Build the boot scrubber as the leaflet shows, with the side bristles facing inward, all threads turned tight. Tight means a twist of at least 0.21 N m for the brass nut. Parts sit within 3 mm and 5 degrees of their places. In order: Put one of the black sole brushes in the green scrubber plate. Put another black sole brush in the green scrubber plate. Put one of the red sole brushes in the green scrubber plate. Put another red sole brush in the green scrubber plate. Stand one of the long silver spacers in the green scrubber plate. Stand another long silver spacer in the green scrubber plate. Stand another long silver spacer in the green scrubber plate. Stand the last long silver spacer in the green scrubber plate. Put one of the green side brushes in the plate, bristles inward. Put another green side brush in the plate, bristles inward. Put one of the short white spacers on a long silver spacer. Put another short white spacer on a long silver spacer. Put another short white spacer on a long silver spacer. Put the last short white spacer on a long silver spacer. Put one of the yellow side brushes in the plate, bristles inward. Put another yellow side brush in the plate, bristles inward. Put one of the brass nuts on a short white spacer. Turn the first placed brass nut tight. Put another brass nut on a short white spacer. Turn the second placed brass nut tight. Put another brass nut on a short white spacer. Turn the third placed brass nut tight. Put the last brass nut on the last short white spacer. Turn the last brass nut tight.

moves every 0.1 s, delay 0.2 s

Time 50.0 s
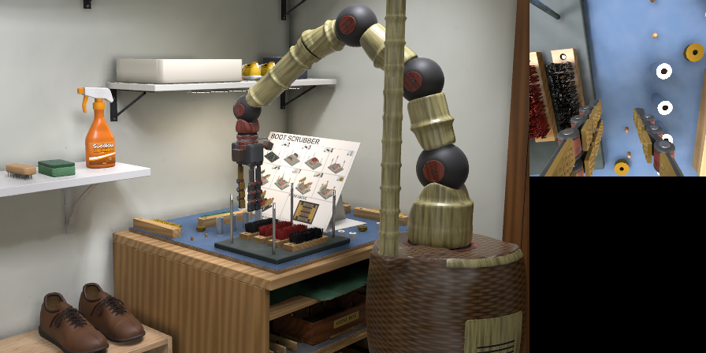C509 R485605777501600499433501574040e558479727

R485507517501501501500
R492506510
R498504504
hold
R501498500
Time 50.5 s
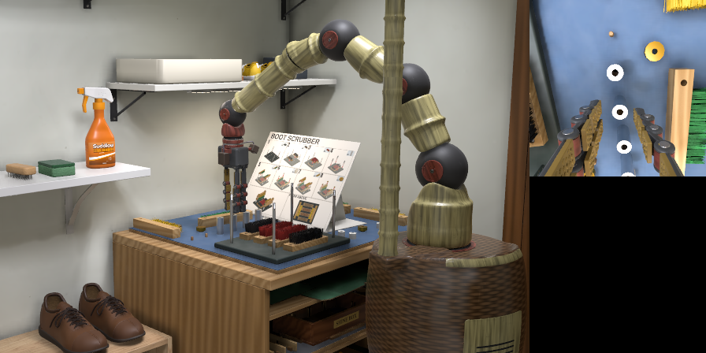C509 R477609786500600500434500575040e552486733

hold
hold
R500506499
R500514499
R501519499
R501517500
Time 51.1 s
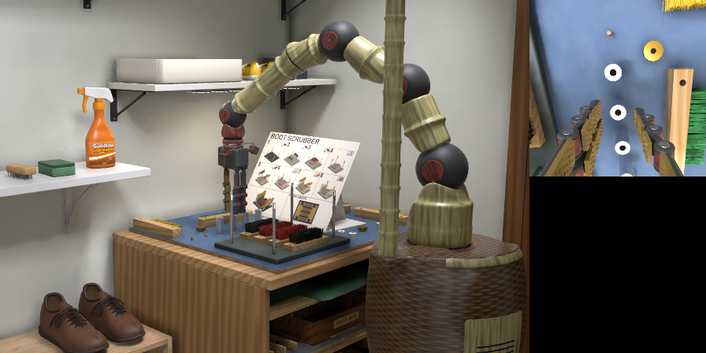C509 R477612785500600500434500575040e551488733

R502512500
R502507499500500500471
R501503499
R501502499
hold
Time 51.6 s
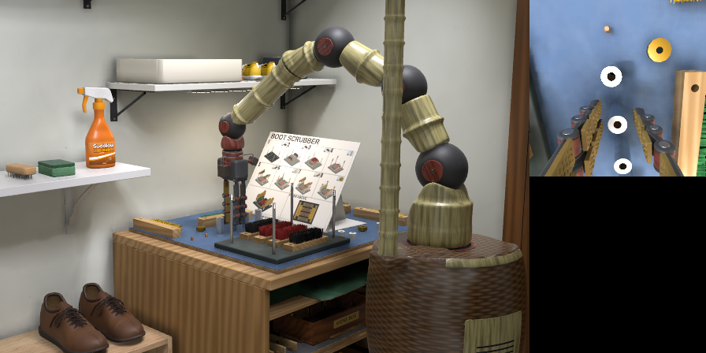C509 R477618786500600500434500575040e549491735

hold
hold
hold
hold
hold
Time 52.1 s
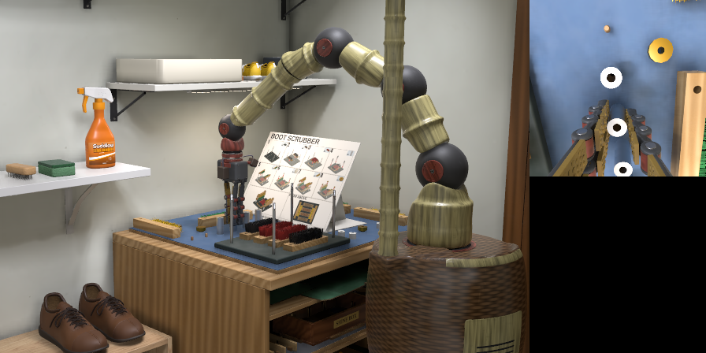C509 R477619786500600500434500575020e548491735

R502486500
R504473499
R515460497
R529457493
R540456491
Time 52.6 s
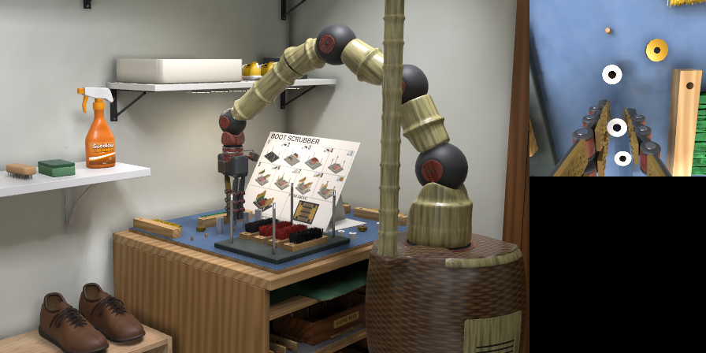C509 R478611785500600500434500575020e552486733

R546457491
R547459490
R547460490
R546463490
R543467492
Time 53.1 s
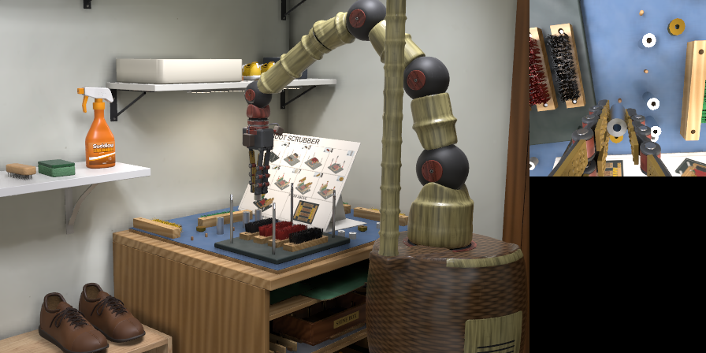C509 R500590781499600501434499575020e573470722

R537473493
R530478494
R522484496
R515488497
R508493498
